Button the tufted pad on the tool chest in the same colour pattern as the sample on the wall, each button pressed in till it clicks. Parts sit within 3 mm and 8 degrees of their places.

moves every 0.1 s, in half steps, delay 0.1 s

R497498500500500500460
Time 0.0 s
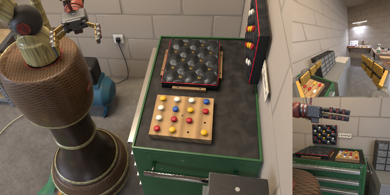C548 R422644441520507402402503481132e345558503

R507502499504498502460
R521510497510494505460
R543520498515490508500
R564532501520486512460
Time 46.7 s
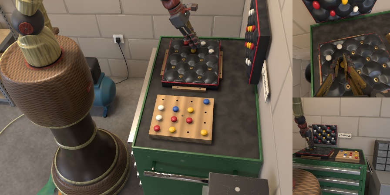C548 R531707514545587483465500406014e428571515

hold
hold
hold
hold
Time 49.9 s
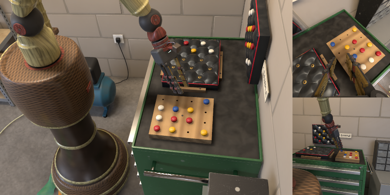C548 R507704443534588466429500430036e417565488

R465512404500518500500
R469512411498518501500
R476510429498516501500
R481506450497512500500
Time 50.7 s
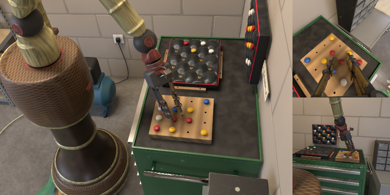C548 R499708418528587460418500443036e417569476

hold
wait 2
R498496504
hold
hold
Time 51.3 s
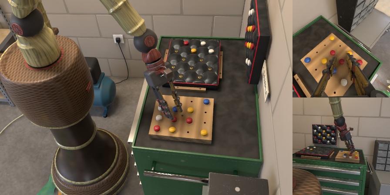C548 R499708419528587460418500443036e417569476

R498498501
hold
R496506501
R493518501500502500500
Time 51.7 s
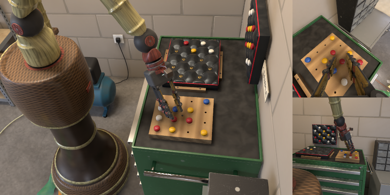C548 R499708419528587460418500443036e418569476

R493526501
R496526501
R498522501
R497514503
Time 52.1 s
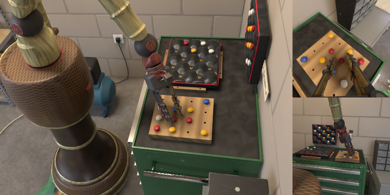C548 R498714419528587460418500443036e419572475

R497506503
hold
R497502500
hold
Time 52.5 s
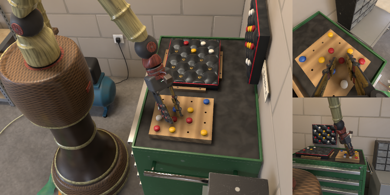C548 R498715419528587459418500443036e420573475

R497502500502500499464
hold
hold
hold
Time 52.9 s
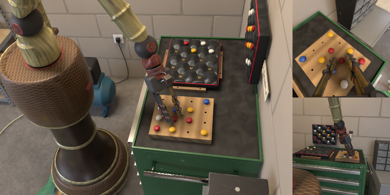C548 R498715419528587460418500443036e420573475

hold
hold
R500502503
hold
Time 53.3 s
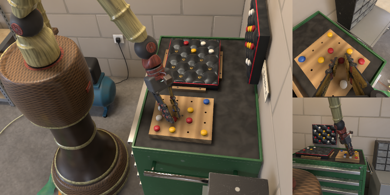C548 R498715419527587460418500443023e420573475

hold
hold
R500496503
R500482503
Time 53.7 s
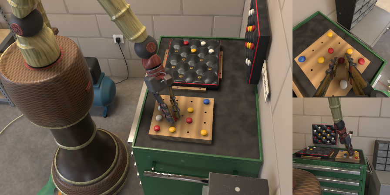C548 R498715419528587460418500443022e420573475

R498466501
R496450501500500500500
R497448515500498500500
R501454538500492500500
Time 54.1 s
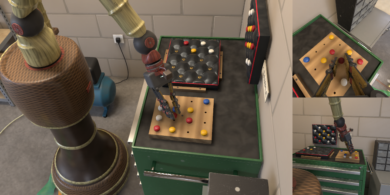C548 R498708419528587460418500443022e418570476

R503466566500488500500
R504476588500484500500
R506484603500482500500
R507492607501482502500
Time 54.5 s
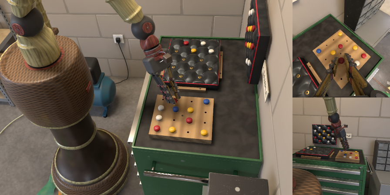C548 R500702434532587463424500436022e413564482

R507498607501482502500
R506500605501482502500
R506498605502482499500
R504498604502482499500
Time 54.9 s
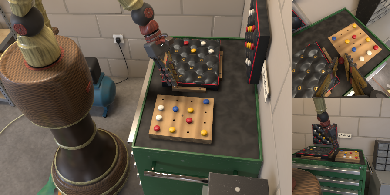C548 R502702456535587466432499426022e411562492

R504498604503482500500
R504498604503482500500
R507498604502482499500
R506500603500482500500
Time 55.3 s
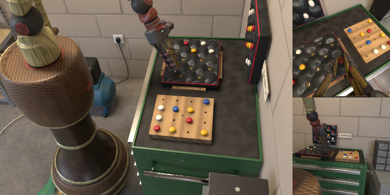C548 R504702478540587472442500418022e410561500

R506500603501480502500
R504500604503480500500
R505502601503482500500
R505506595502482499500
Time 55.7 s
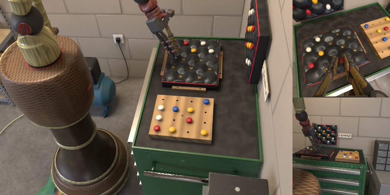C548 R506702503543587478455499411022e410561511

R503510581502484499500
R502510561502486499500
R500504537503490500500
R499500514
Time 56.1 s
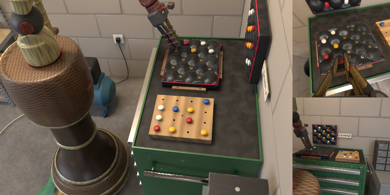C548 R507704516545587482463500407022e411563515

hold
R497498497
hold
hold
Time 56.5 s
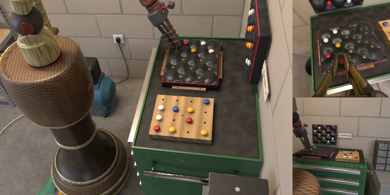C548 R507705517545588483464500407022e411563516

hold
R497496497
R496496495
hold
hold
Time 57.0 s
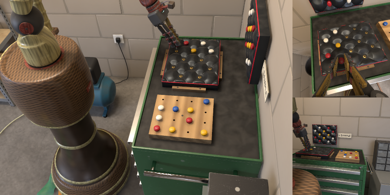C548 R508704517545588483464500407022e411563516

hold
R496504501
R494512502499500498500
R496514501
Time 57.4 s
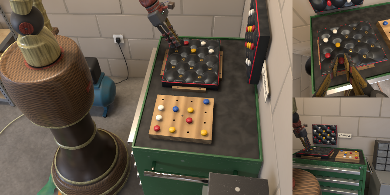C548 R507706517545588483464500407022e412563516

R496510498
R497508497
R497510497
R497506500
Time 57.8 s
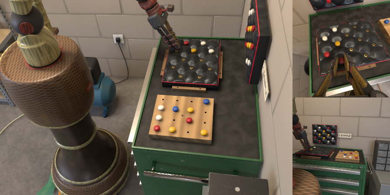C548 R507709517546587482464500407022e413566516

hold
hold
hold
hold
R497508497
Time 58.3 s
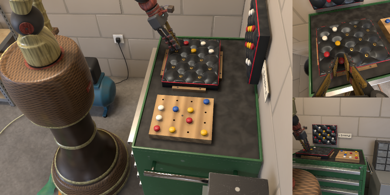C548 R507709518546587482464500407022e413566516

R497516497500500500510
R496514498500500500508
hold
hold
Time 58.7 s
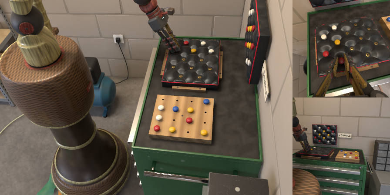C548 R507712517546587482464500407022e414568517

hold
hold
R499496498
hold
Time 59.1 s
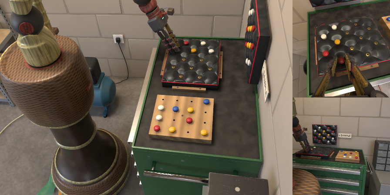C548 R507712517546587482464500407030e414568517

R499494498
R500480497
R503466497500500500484
R513470500
R518486500
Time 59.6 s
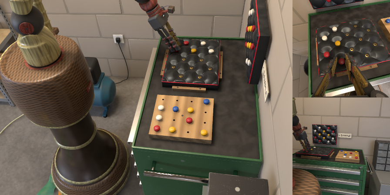C548 R508709517546587482464500407030e413566516

R516496500
hold
R497496497
R495496497502500499479
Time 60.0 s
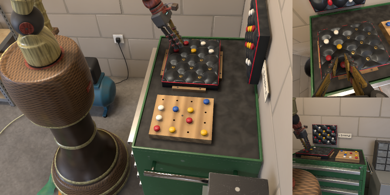C548 R511708518545587482464500407021e415566517

hold
R497498497500500500500
R499498498
hold
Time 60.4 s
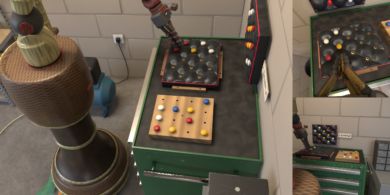C548 R511707517546587483464500407000e415566516

R497506500
R496514498
R496520498
R499520498
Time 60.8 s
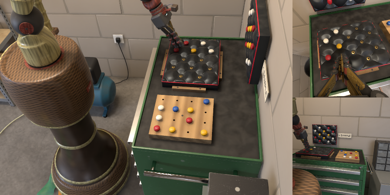C548 R511709518545587483464500407000e416567517

R502526499
R503532497
R503534497
hold
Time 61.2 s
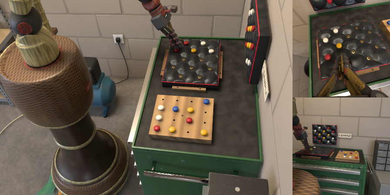C548 R511710518546587482464500407000e417568517

hold
R500506497
R499480493502500499536
R500468469502504499500
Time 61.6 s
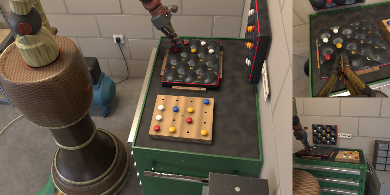C548 R511710518545588482464499407000e418568517

R499462440500508497500
R494470413500514497500
R500474398500516497500
R504486391500518500500
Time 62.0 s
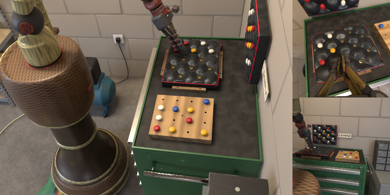C548 R511705507544587480459500409009e414564512

R507494391500518500500
R507498394499518498500
R504496394499518498500
R501496394497518500500
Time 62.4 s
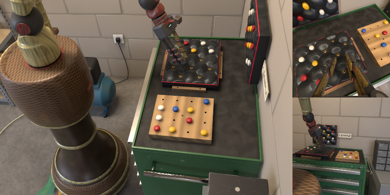C548 R513703485542587475448500414036e416563503

R503496392497518500500
R504498391499516498500
R504500391499518498500
R503506392499518498500
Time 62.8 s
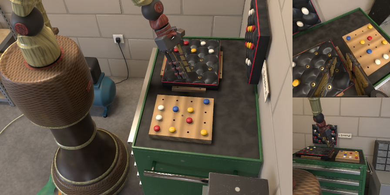C548 R513703462539587470438500421036e418565494

R504510397499518498500
R504512400499518498500
R502512407497516500500
R502508425497514500500
